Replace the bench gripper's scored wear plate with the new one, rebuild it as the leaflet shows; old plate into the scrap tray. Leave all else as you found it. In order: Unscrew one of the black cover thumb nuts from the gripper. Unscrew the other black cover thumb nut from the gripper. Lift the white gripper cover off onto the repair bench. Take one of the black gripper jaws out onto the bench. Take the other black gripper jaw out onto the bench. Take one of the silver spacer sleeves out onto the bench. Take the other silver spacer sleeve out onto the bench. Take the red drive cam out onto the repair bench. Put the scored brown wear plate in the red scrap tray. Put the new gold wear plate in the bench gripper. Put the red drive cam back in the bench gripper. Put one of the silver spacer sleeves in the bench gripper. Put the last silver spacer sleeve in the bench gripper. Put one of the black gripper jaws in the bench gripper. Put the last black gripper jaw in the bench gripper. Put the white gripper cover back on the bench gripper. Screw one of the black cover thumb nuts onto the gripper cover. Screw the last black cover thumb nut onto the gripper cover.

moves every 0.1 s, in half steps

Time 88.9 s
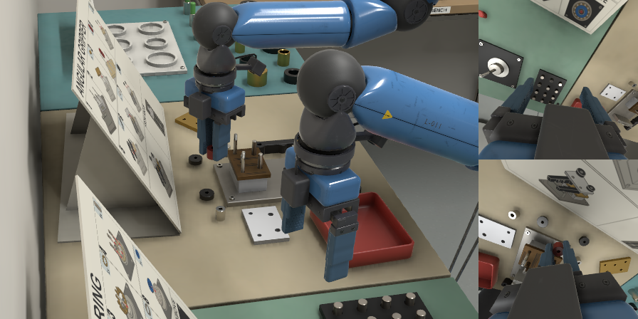C531 R495676546500600500424500565021e571612568 L528652450500600500455500589094e603617467

R474542504500596500500
R480542505500578500500
R486540503500556502500
R494532500500530502500
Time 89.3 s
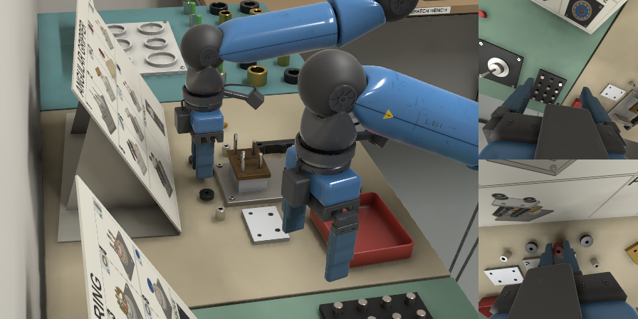C531 R490686546500600500474500596021e565608567 L528652450500600500455500589094e603617467

R500520500
R500510500
R500506500500500500514
R500502500500500500509
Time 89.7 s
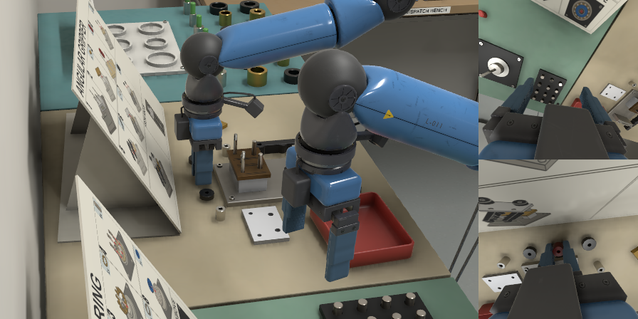C531 R490689546500600500478500598021e564607566 L528652450500600500455500589094e603617467

hold
hold
hold
hold
R502498500
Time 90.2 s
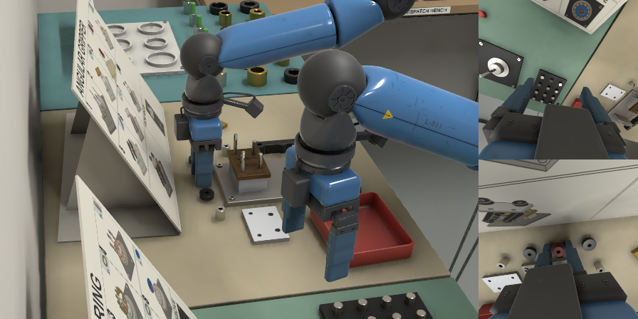C531 R490689546500600500478500597030e564607566 L528652450500600500455500589094e603617467

hold
hold
hold
R500494500
R500486500
